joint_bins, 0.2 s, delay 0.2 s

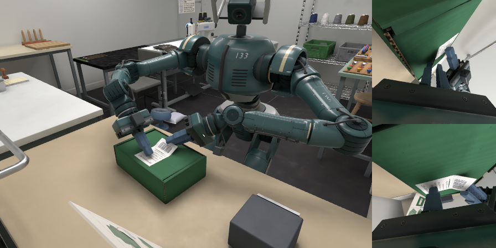R joints 81 27 -79 78 -73 61 -41, 549 8 93, 6 68 -73, -100 8 0, 0. L joints 66 51 -77 124 -138 34 -29, 472 30 99, 55 -71 -43, 58 -5 82, 12. Torso joints 265. Base. Camera 930 487 501, -67 -58 -47, -65 76 -1

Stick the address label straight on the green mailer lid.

128 128 128 128 128 128 128 0 127 133 132 141 125 136 134 28 128 128 128 128
